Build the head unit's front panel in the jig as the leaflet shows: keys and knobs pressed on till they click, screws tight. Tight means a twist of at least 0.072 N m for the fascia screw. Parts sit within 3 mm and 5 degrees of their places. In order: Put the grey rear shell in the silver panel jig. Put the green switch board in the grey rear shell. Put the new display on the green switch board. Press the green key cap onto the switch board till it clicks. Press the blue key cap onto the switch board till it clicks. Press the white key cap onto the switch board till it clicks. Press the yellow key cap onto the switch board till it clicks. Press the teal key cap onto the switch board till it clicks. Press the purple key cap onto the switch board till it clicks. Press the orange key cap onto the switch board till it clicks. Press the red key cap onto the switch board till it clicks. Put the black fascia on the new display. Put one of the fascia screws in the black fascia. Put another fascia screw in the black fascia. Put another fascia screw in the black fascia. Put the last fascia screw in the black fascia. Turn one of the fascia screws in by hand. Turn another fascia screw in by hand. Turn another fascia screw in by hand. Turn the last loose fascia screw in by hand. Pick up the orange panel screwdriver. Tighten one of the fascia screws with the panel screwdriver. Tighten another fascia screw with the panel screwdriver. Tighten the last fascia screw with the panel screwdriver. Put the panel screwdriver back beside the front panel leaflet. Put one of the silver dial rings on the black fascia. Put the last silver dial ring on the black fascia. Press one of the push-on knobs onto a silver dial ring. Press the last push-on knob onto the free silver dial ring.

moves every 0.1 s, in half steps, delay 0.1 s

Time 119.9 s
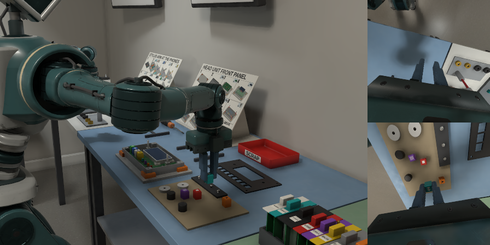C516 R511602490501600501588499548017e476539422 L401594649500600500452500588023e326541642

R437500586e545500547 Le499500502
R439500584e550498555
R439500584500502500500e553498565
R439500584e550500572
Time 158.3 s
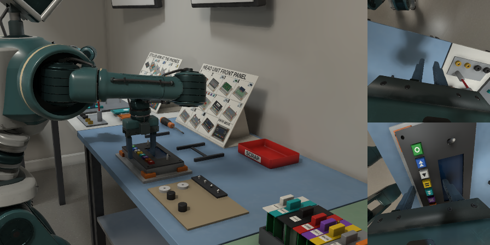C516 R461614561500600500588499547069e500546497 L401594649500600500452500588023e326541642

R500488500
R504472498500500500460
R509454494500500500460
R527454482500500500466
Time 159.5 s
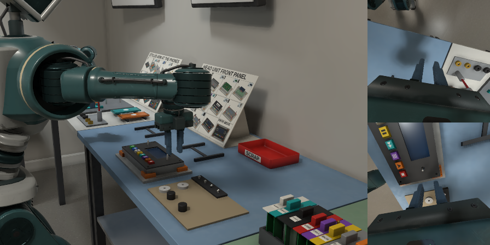C516 R491605540500600501588499547026e501539465 L401594649500600500452500588023e326541642

R572514450
R551528464
R526546483
R508548496
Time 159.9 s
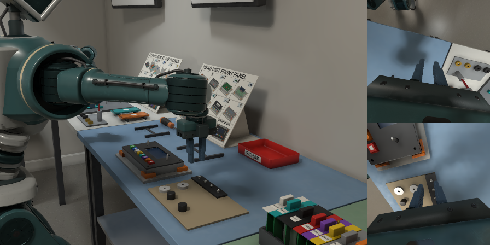C516 R507608529500600501588499547026e498540454 L401594649500600500452500588023e326541642

R501536498
R500522500
hold
hold
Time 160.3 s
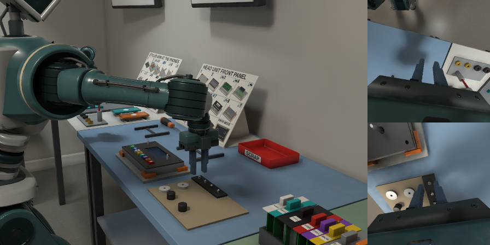C516 R508616528500600501588499547026e498543455 L401594649500600500452500588023e326541642

R500500500
hold
R500502500
hold
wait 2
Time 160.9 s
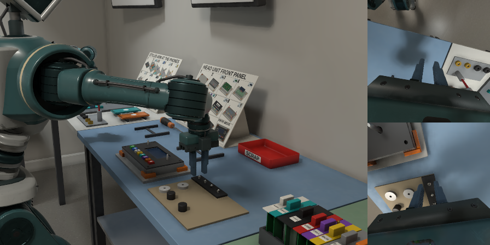C516 R508616528500600501588499547026e498543455 L401594649500600500452500588023e326541642

R499502502500500500491
R501506503
R502514501
R502516501
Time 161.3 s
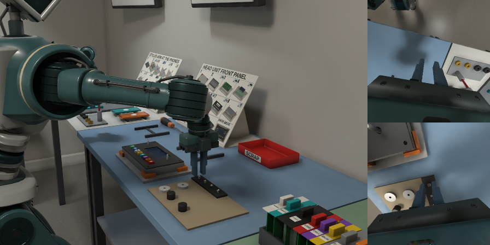C516 R508617529500600501588499547017e498543455 L401594649500600500452500588023e326541642

R500514500
R500508500
R500504500
hold
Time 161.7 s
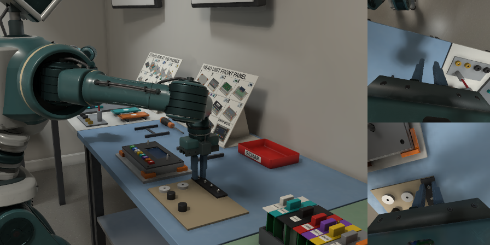C516 R508620529500600501588499547017e498545456 L401594649500600500452500588023e326541642

R500500500500500500483
hold
hold
hold
hold
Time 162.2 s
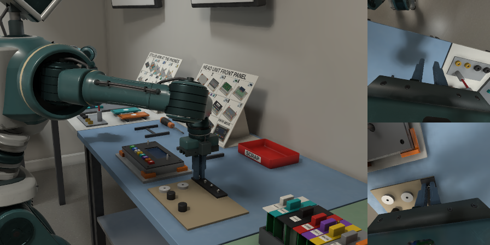C516 R508620529500600501588499547008e498545456 L401594649500600500452500588023e326541642

R500494500
R500484500
R500464500e500478493
R499446502
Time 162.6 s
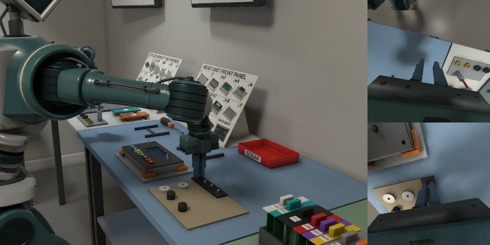C516 R508618529500600501588499547008e498544456 L401594649500600500452500588023e326541642

R496434509500500500500
R488434521
R473454544
R458478570
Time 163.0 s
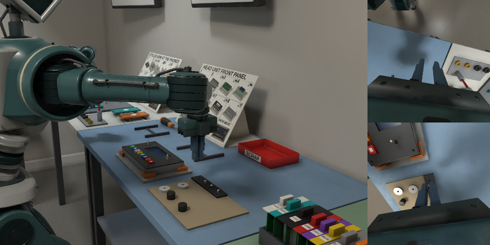C516 R506604532501600501588499547008e498539456 L401594649500600500452500588023e326542642

R449494586
R445498593
R443500592
R442500593
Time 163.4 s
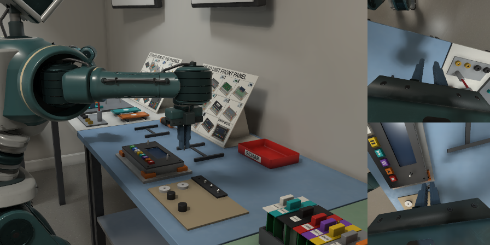C516 R495603550501600500588499547008e502539473 L401594649500600500452500588023e326542642

R444500595e495498600
R444500595e487496602
R445502593
R444502590
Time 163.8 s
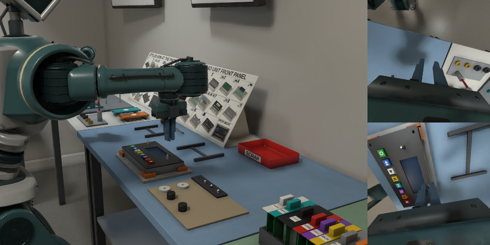C516 R482603571500600500588500547008e501538495 L401594649500600500452500588023e326541642

R445500593
R445502589
R458516570
R473528547
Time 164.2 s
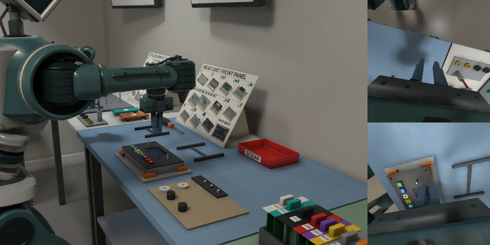C516 R471603590500600500588500547008e494540516 L401594649500600500452500588023e326541642

R487530523
R496524507
R500514500
hold
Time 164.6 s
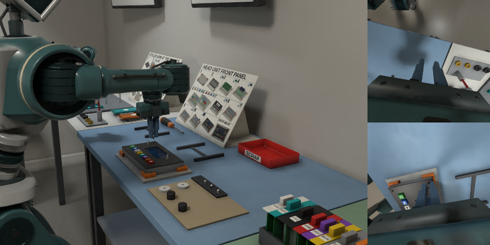C516 R468609594500600501588499547008e490543522 L401594649500600500453500588023e326541642

R501502498
hold
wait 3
R500504500
R502508501
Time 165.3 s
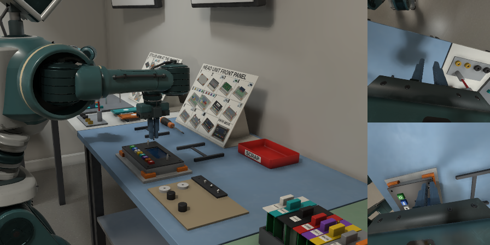C516 R468609594500600501588499547008e490544522 L401594649500600500452500588023e326541642

R502512501
R500514500
R501514498
R501510498
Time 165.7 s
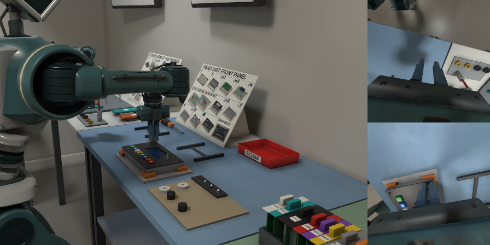C516 R468612594500600501588500547008e490545522 L401594649500600500452500588023e326541642

hold
hold
R500502500498500499514
R500502500498500499506
